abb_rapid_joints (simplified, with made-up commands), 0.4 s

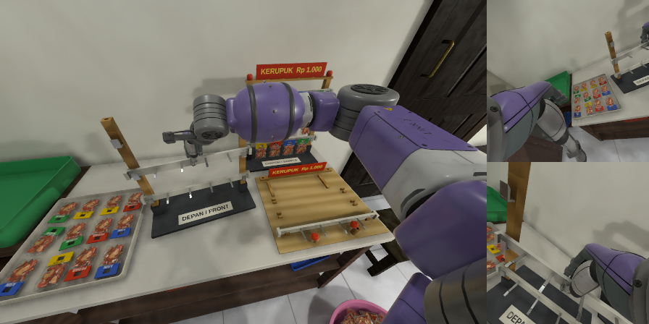R joints 119 46 -91 111 49 -69 81, 586 -120 956, 11 14 -98, 99 -9 10, 3, tips 15 38 124, 21 57 126, 4 55 125, -13 53 122. L joints 24 85 54 130 95 -101 37, 356 343 1140, 0 0 -100, -100 0 0, 96, tips 15 12 123, 21 -106 124, 4 -106 125, -13 -107 122. Torso joints 386. Base. Head -32 40. Camera 172 -45 1275, 65 -41 -64, -53 -85 0
T_ROB_R: MoveAbsJ [118.8,46.5,-91.3,111.0,49.2,-68.8,80.6], v10, fine, tool0;
T_ROB_R: g_MoveTo 3.3;
T_ROB_R: Set_thumb [15.4,37.8,124.4];
T_ROB_R: Set_index [21.3,56.8,125.5];
T_ROB_R: Set_middle [4.2,55.4,125.1];
T_ROB_R: Set_ring [-12.5,52.6,121.5];
T_ROB_L: MoveAbsJ [23.8,85.4,54.0,130.1,94.7,-100.6,37.1], v10, fine, tool0;
T_ROB_L: g_MoveTo 96.0;
T_ROB_L: Set_thumb [15.0,12.0,123.1];
T_ROB_L: Set_index [21.1,-105.7,124.2];
T_ROB_L: Set_middle [4.0,-106.2,125.3];
T_ROB_L: Set_ring [-12.5,-106.9,121.5];
Set_torso [386.1];
Set_base [0.0,0.0,0.0];
Set_head [-32.2,40.0];

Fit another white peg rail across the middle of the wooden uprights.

T_ROB_R: MoveAbsJ [118.0,46.5,-91.5,110.9,48.1,-68.3,81.0], v20, fine, tool0;
T_ROB_R: g_MoveTo 4.1;
T_ROB_R: Set_thumb [15.3,36.9,124.4];
T_ROB_R: Set_index [21.3,57.8,125.5];
T_ROB_R: Set_middle [4.2,56.5,125.1];
T_ROB_R: Set_ring [-12.5,53.6,121.5];
T_ROB_L: MoveAbsJ [23.8,85.5,54.0,130.1,94.7,-100.5,37.1], v10, fine, tool0;
Set_base [0.0,0.2,0.0];
